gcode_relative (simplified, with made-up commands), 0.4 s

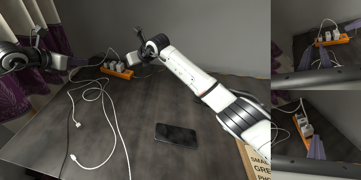R 702 84 83, 60 44 -67, 60 -80 0, 0. L 628 288 133, 80 -28 -53, -34 -94 0, 22. Base. Head 5 44. Camera 152 7 434, 72 6 -69, 9 -100 0

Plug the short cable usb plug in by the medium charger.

T1 G91 G1 X-14.7 Y-10.9 Z49.0
T2 G91 G1 X-16.0 Y10.3 Z4.8
